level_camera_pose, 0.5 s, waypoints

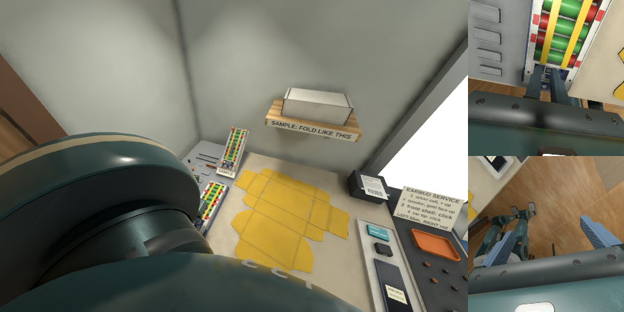R 455 211 -199, 0 100 0, 68 0 -73, 110. L -150 566 289, 0 100 0, 93 0 -36, 16. Base. Head 47 41. Camera 611, 0 66 75, 100 0 0
R614553200500600500568500427110 L463641322500600500593500464016 B500500500 E500500

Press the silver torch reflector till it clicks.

L459638321501600500593499463026
